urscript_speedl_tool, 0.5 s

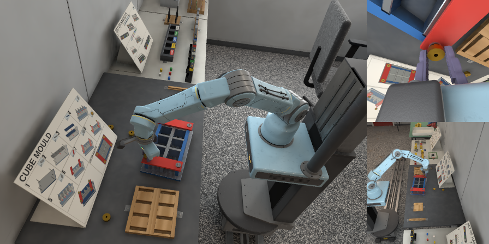R -72 835 631, 0 100 0, 56 0 -83, 27. Base. Camera 928, 7 71 70, 100 -10 0

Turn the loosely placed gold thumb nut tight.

speedl(in_tool([0.006, 0.000, 0.000, 0.00, 0.00, 0.51]), a=5)
rq_move(255)
set_base([0.000, 0.000, 0.000])
